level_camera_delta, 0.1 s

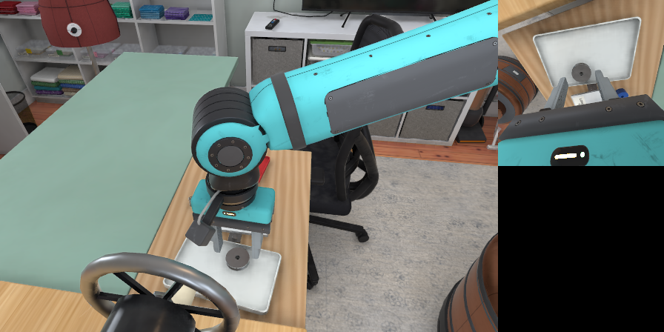R -28 446 321, 0 100 0, -98 0 21, 52. Camera 1242, -1 65 76, 100 2 0

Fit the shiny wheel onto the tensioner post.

R499519501
